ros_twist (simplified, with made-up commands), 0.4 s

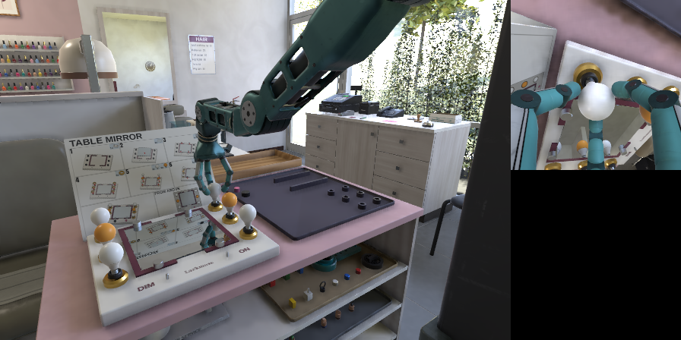R 623 47 98, -26 3 -97, -96 12 26, 43, tips 0 -30 152, 26 15 153, -25 15 153. Base. Camera -177 359 427, 82 -48 -30, -51 -86 -2

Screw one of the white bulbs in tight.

twist: {linear: {x: 0.001, y: 0.000, z: -0.001}, angular: {x: 0.00, y: 0.00, z: -0.09}}
gripper: {position: 0.025}
thumb: {thumb_x: 0.000, thumb_y: 0.012, thumb_z: -0.004}
index: {index_x: -0.014, index_y: -0.007, index_z: -0.006}
middle: {middle_x: 0.016, middle_y: -0.010, middle_z: -0.007}
cmd_vel: {linear: {x: 0.000, y: 0.000}, angular: {z: 0.000}}
